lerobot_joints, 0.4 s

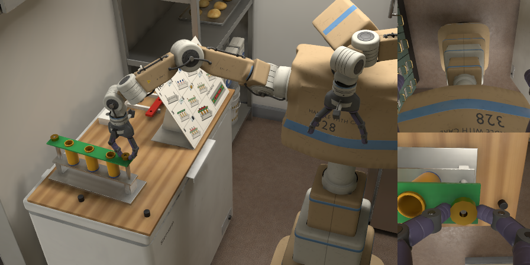R joints -36 132 -24 61 -33 58 16, 313 -698 199, 1 0 -100, 8 100 0, 23, tips 0 -20 146, 0 19 146. L joints 167 -13 -126 77 -28 83 -63, 284 -10 434, 0 0 -100, 0 -100 0, 126, tips 0 75 146, 0 -74 147. Torso joints 541. Base. Camera 1487 87 1390, -72 -31 -63, -36 93 -5
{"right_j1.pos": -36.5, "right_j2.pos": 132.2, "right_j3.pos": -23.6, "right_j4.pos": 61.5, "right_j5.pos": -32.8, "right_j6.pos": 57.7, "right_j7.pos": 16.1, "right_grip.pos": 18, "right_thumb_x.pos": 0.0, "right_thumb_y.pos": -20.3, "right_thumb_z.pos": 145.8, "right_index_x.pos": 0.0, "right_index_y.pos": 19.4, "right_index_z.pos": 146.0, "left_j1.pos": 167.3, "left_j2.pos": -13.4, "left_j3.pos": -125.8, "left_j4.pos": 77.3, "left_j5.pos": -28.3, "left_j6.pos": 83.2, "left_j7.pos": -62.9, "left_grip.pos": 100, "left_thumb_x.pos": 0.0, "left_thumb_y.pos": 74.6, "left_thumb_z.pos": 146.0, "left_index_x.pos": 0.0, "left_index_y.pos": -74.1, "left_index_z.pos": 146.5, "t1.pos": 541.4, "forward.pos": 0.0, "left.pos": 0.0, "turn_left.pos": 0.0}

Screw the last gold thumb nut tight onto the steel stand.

{"right_j1.pos": -39.4, "right_j2.pos": 128.5, "right_j3.pos": -10.5, "right_j4.pos": 55.0, "right_j5.pos": -53.4, "right_j6.pos": 54.4, "right_j7.pos": 57.6, "right_grip.pos": 6, "right_thumb_x.pos": 0.0, "right_thumb_y.pos": -4.4, "right_thumb_z.pos": 139.8, "right_index_x.pos": 0.0, "right_index_y.pos": -1.2, "right_index_z.pos": 137.7, "left_j1.pos": 167.4, "left_j2.pos": -13.3, "left_j3.pos": -125.8, "left_j4.pos": 77.4, "left_j5.pos": -28.3, "left_j6.pos": 83.2, "left_j7.pos": -62.9, "left_grip.pos": 100, "left_thumb_x.pos": 0.0, "left_thumb_y.pos": 74.6, "left_thumb_z.pos": 146.0, "left_index_x.pos": 0.0, "left_index_y.pos": -74.0, "left_index_z.pos": 146.5, "t1.pos": 541.4, "forward.pos": -0.2, "left.pos": 0.2, "turn_left.pos": 0.0}
